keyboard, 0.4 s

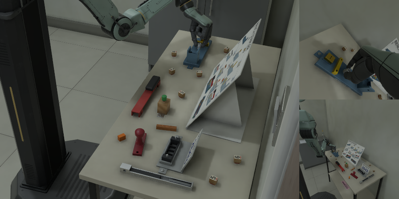R 243 868 1593, -4 97 -25, 92 -6 -39, 4, tips 20 40 148, 21 71 150, 8 54 75, -13 51 67. Base. Camera 911, 1 60 80, 100 -2 0

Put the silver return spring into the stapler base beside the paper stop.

> z4 thumb 0 -6 1 index -1 6 1
